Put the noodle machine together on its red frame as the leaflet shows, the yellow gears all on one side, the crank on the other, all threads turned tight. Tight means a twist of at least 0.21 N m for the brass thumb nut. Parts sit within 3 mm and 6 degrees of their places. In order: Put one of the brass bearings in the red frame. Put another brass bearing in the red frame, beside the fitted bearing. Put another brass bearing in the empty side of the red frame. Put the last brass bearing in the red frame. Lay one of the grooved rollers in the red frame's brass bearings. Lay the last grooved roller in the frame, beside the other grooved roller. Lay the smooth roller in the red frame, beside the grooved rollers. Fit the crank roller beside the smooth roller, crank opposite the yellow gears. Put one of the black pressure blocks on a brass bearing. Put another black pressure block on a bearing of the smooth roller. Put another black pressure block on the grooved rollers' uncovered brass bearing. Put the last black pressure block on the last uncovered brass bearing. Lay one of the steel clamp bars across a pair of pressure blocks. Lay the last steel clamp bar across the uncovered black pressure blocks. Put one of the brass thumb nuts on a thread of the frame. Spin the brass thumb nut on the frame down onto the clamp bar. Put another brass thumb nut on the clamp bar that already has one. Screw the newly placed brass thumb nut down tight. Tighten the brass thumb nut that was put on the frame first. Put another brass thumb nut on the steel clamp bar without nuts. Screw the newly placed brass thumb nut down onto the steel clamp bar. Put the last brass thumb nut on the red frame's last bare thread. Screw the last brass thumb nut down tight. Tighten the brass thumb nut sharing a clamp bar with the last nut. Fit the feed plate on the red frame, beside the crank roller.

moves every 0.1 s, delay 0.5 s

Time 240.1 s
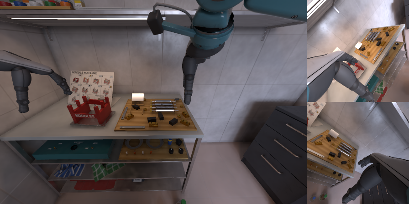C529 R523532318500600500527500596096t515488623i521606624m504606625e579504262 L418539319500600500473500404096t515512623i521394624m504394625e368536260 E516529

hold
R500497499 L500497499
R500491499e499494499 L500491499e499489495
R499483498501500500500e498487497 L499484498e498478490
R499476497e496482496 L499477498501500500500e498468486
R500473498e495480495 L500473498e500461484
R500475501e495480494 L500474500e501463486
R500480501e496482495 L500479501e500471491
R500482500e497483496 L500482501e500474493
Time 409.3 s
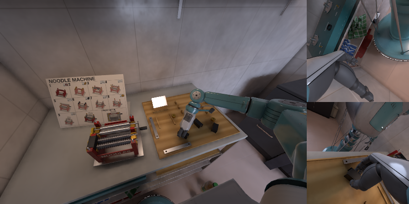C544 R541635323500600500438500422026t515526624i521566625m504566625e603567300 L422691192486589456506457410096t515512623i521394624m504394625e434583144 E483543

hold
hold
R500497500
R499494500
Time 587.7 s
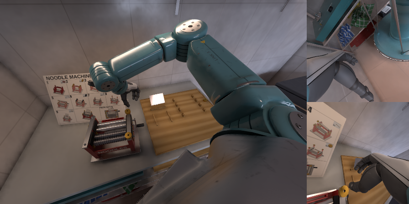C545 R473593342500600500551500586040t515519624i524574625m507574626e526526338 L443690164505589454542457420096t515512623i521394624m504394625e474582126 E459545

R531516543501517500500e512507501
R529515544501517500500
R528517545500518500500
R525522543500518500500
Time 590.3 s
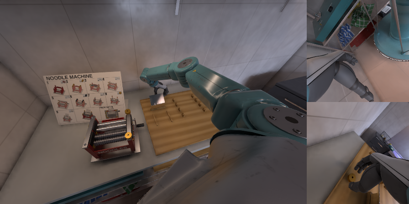C545 R512632397500600500596500529040t515519624i524574625m507574626e533554341 L443690164505589454542457420096t515512623i521394624m504394625e474582126 E459545

Rt501506500i500494500m500494500
Rt501511500i500488500m500488500
Rt500511501i500487500m500487500
Rt500510501i500488500m500489500
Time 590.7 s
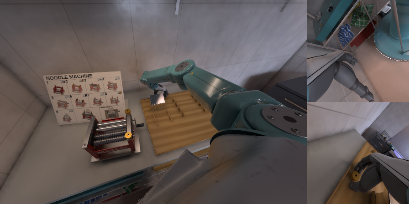C545 R512636397500600500596500529040t515519624i524574625m507574626e531556340 L443690164505589454542457421096t515512623i521394624m504394625e474582125 E459545

Rt500500499i499498499m500499499
R500501500t501505498i499498499m500498498
Rt501510496i499497498m499497497
Rt501511497i499496498m499496498
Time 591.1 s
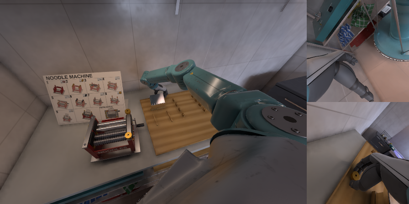C545 R512636397500600500596500529025t515526624i524566626m507566626e531556340 L443690164505589454542457420096t515512623i521394624m504394625e474582125 E459545

Ri499495498
Rt501511497i499493498m500494498
hold
hold
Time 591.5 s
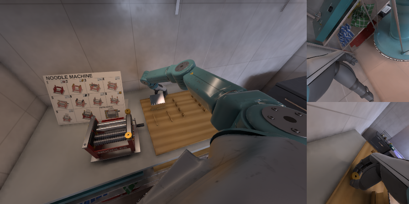C545 R512636397500600500596500529021t515527625i524563626m507563625e531556340 L443690164505589454542457421096t515512623i521394624m504394625e474582125 E459545

R500497500
R500494500500499500500
R498487499500498500500
R494479498500496500500
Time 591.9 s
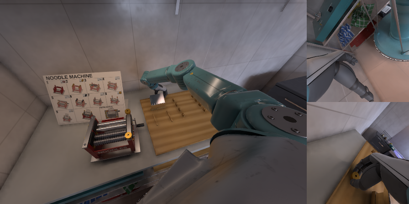C545 R512636397500600500596500529020t515528624i524563625m506563625e531556340 L443690164505589454542457420096t515512623i521394624m504394625e474582125 E459545

R487471494500491500500
R479466490500485500500
R471464486500479500500e508471502
R466463484499474500500
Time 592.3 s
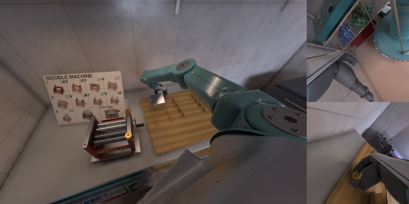C545 R512634397500600500596500530020t515528624i524563625m506562625e532555341 L443690164505589454542457421096t515512623i521394624m504394625e474582125 E459545

R464462481499472500500
R463462480500472500500
R463462479500471500500
R464463479499471500500e501477497
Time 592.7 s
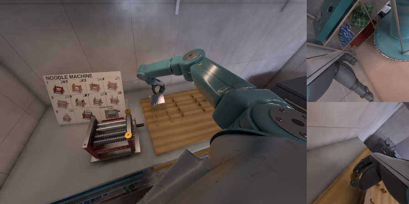C545 R507623395500600501591500542020t515528624i524563625m506562625e536547342 L443690164505589454542457421096t515512623i521394624m504394625e474582125 E459545

R465463478499472500500
R466462477499472500500
R466462476500471500500
R467462476500471500500
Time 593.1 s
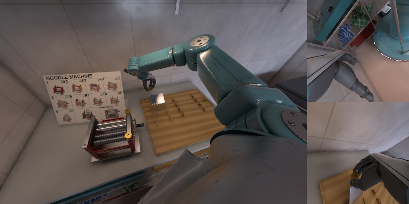C545 R489605386500600501563500578020t515528624i524563625m506562625e539536342 L443690164505589454542457421096t515512623i521394624m504394625e474582126 E459545

R467463475499471500500e499480494
R468464474499471501500
R469469473500472501500
R470475472500472500500
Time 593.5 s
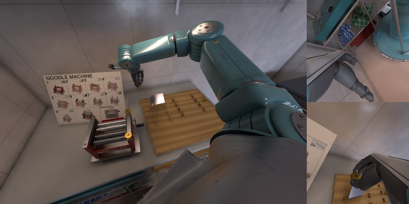C545 R476591377500600500530500595020t515528624i524563625m506562625e539527341 L443690164505589454542457420096t515512623i521394624m504394625e474582126 E459545

R470484471499471500500
R470492471499471500500
R471499471500471500500e491500499
R472503470500471501500e489501499
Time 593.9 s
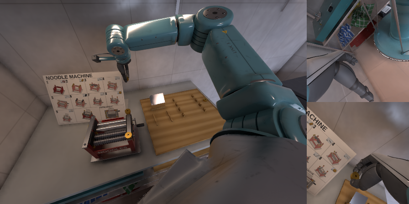C545 R461573365500600500482500598020t515528624i524563625m506562625e539519338 L443690164505589454542457420096t515512623i521394624m504394625e474582125 E459545

R474509469499472501500
R474516468499472500500
R475524468500472500500
R476532468500473500500
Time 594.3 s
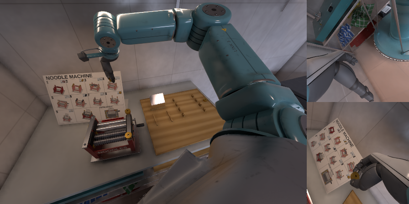C545 R449567354501600500447501585020t515528624i524563625m506562625e536517338 L443690164505589454542457421096t515512623i521394624m504394625e474582125 E459545

R478536469499474501500
R480538471499476501500e483521500
R485535477500481501500
R490529484500487500500
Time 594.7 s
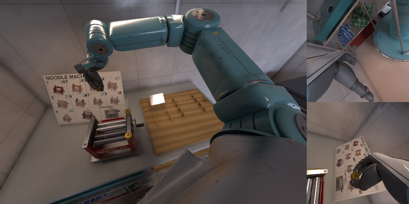C545 R437571341501600500416501555020t515528624i524563625m506562625e530520338 L443690164505589454542457421096t515512623i521394624m504394625e474582125 E459545

R494519491500493500500
R498511496
Rt501511498m500496499
hold
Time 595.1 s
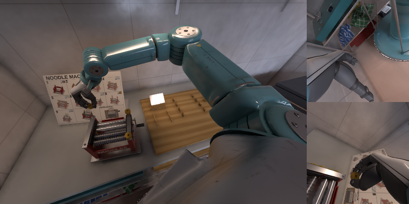C545 R427588326500600500401500515020t515528624i524563625m506562625e522529338 L443690164505589454542457421096t515512623i521394624m504394625e474582125 E459545

R500500500
hold
hold
R499503501500499500500
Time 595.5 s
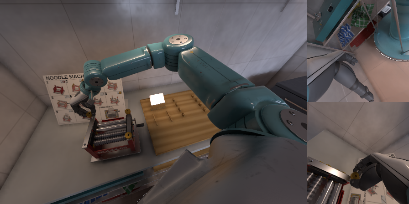C545 R425595322500600500400500506020t515528624i524563625m506562625e519534337 L443690164505589454542457421096t515512623i521394624m504394625e474582125 E459545

R499506502
R499507501
R500506501
R500504500
R500503500
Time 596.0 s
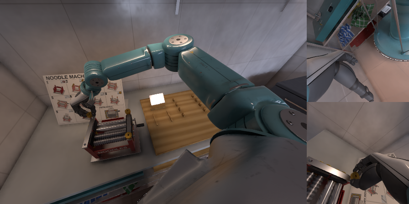C545 R425595322500600500400500506020t515528624i524563625m506563626e519534338 L443690164505589454542457421096t515512623i521394624m504394625e474582125 E459545

R500502500
hold
R500501500
R500502500500503500500
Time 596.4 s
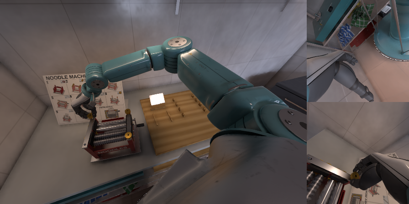C545 R424598323500600500400500505020t515528624i524563625m506563626e518536338 L443690164505589454542457420096t515512623i521394624m504394625e474582125 E459545

R500502500500517500500e497504499
R500502500500533500500
R500501500500541500500
R500501500500543500500
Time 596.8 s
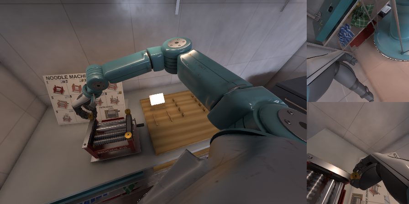C545 R424599323500600500400500506020t515528624i524563625m506563626e518536338 L443690164505589454542457420096t515512623i521394624m504394625e474582125 E459545

R499501500500543500500
R499501500501543500500
R500501500501543500500e466501480
R500501500501543500500t504511497
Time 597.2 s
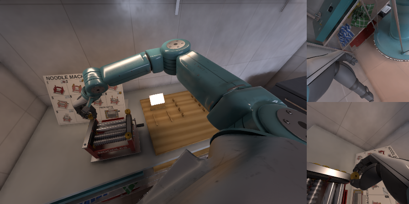C545 R424599323500600500402500522020t514528624i524563625m506563626e516537337 L443690164505589454542457420096t515512623i521394624m504394625e473582126 E459545

R500501500500543500500e468501476
R499501500500540500500
R499501499501525499500
R499501499501510500500
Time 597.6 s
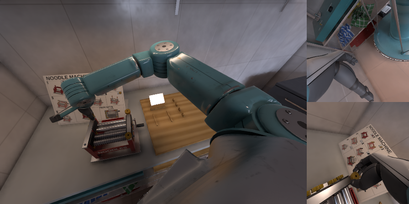C545 R424599323500600499434501575020t514528624i524563625m506563626e506538332 L443690164505589454542457420096t515512623i521394624m504394625e473582126 E459545

R500501500500502500500
hold
R499501500
hold
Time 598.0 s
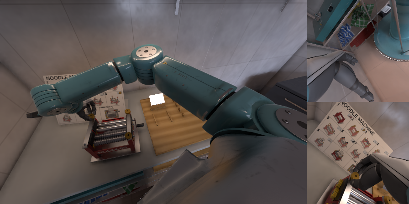C545 R424599323499600499497501600020t514528624i524562625m506562626e493538323 L443690164505589454542457421096t515512623i521394624m504394625e474582126 E459545

Rt503509498i499495499
Rt501503500i500498500m500499500
Rt500499500i500501500m500501500
Rt500499500i500501500m500501500
Rt500498500i500502500m500502500
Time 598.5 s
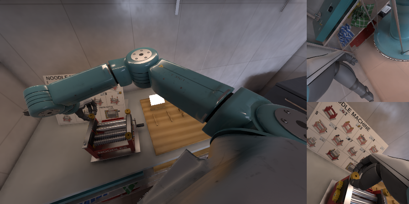C545 R425599323500600500506500600020t515528624i524563625m506563626e491539321 L443690164505589454542457420096t515512623i521394624m504394625e474582126 E459545

Rt500498500i500503500m500503500
Rt501495500i500507500m500508500
Rt501494500i499508500m500509500
Rt501496500
Rm500502500
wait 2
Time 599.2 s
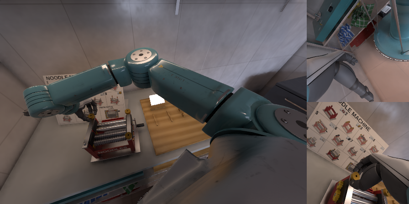C545 R424599323500600500506500600025t514525624i525565626m506565626e491539321 L443690164505589454542457420096t515512623i521394624m504394625e474582126 E459545

hold
R501501505e501497501
R500502511500499500500
R493501513500495500500
R486500513500491500500
R488500517501489500500t501505500
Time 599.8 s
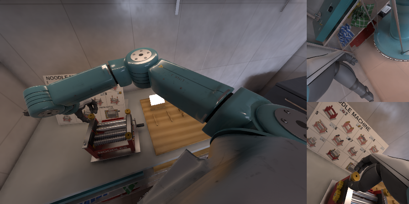C545 R424599323500600500506500600039t515520624i524573626m506574626e491539321 L443690164505589454542457420096t515512623i521394624m504394625e474582126 E459545

R496500520501488500500t501508500
R506500518500488500500t499509499
R513501512500488500500t496509499
R517501502500488500500t493505499
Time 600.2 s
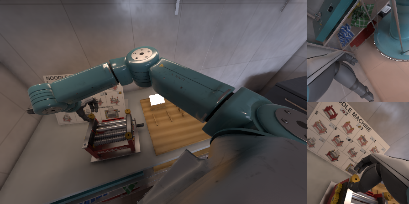C545 R423600326500600500502500600043t514516625i524573626m506573626e492539322 L443690164505589454542457420096t515512623i521394624m504394625e473582126 E459545

R516501491500488500500t492500500
R508501483500488500500t494496500e511494507
R499501479500487500500t496493501
R489501481500487500500t499491501
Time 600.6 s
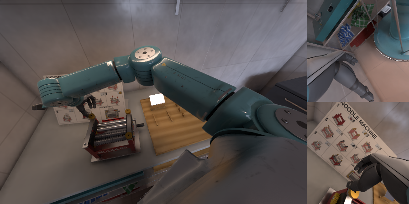C545 R421600333500600500486500599039t521520625i524573626m506573626e495539324 L443690164505589454542457420096t515512623i521394624m504394625e474582126 E459545

R482501487499488500500t502491501
R478500495499488500500t507494501
R478500505500488501500t511500501
R484500514500488501500t512507501
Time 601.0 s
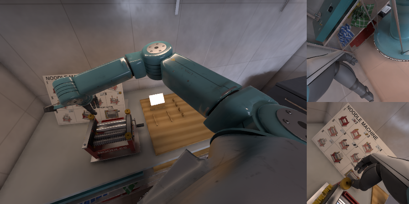C545 R426600332500600500472500596030t514529623i524573626m506573626e502537330 L443690164505589454542457421096t515512623i521394624m504394625e473582125 E459545

R494500519500489500500t507513500
R506500517501489500500t501514499
R514500511501488500500t496512499
R518501502500488500500t494505499e523496513
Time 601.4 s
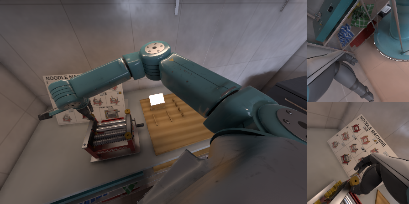C545 R421600326501600500453501588047t506512624i524573626m506573626e500537328 L443690164505589454542457420096t515512623i521394624m504394625e473582126 E459545

R517502492500488500500t492498500e518497510
R509502482500487500500t492492501e512497506
R500502477499487500500t494488502
R490501478499487500500t499486503
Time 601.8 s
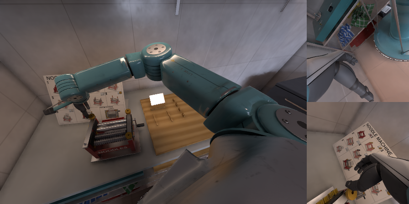C545 R417600331500600500439500579038t525521624i524573626m506573626e503538330 L443690164505589454542457420096t515512623i521394624m504394625e474582126 E459545

R483501481499487500500t505487502
R478500490500488500500t510494502
R478500502500488501500t514503501
R485500512500488501500t512512501
